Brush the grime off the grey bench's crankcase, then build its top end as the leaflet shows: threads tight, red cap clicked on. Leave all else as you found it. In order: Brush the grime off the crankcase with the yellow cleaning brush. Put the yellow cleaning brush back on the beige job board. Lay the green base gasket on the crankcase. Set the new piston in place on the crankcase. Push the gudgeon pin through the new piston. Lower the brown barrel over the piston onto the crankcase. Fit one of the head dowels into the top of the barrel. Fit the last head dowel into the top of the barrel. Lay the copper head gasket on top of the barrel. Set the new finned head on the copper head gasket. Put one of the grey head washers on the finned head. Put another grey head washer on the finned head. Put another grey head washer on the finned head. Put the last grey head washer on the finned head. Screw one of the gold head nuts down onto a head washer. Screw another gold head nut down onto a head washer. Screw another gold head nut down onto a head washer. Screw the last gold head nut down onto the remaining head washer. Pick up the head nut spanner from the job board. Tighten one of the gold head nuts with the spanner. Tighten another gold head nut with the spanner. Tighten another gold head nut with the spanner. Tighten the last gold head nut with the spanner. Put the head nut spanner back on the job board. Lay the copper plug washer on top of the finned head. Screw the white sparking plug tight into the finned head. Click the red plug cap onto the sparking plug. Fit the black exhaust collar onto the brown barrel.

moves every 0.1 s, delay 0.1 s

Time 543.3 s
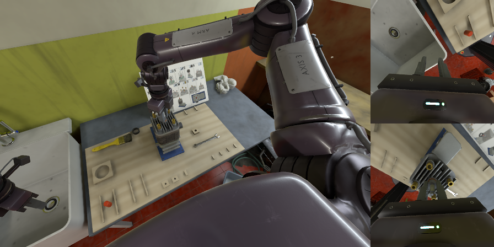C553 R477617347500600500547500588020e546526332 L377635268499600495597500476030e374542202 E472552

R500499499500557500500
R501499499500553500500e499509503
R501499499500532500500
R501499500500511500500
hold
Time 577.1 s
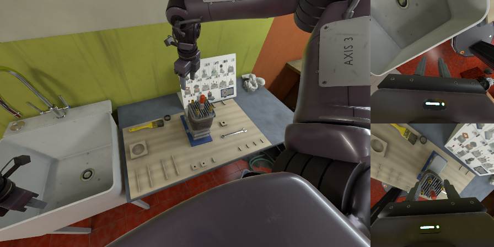C553 R499594380504599517544483588060e554511324 L377636268499600495597500476030e375542202 E472552

R480528514509471492500e478519512
R484537512508471491500e484527515
R487542511508471490500e484529515
R488544510508472489500e484531513
R487544509508473488500e483535512
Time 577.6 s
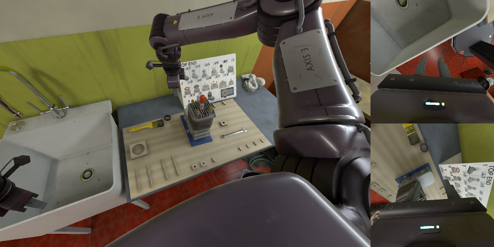C553 R489611387506594533493468594060e546521330 L377635268499600495597500476030e374542202 E472552

R487545509508473487500e482537510
R488544509508473486500e481539508
R488544509508473485500e480542506
R488544510507474484500e476540502
R489545510507475483500e472537498
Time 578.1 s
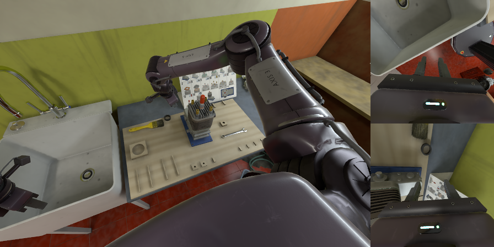C553 R481636393508586550439465571060e537541335 L377635268499600495597500476030e375542202 E472552

R488544509507475482500e472539494
R488543509507476481500e474544492 Le499500504
R489540509507478481500e474544487
R491535507506481483500e475540484
R494527504504486487500e480533485
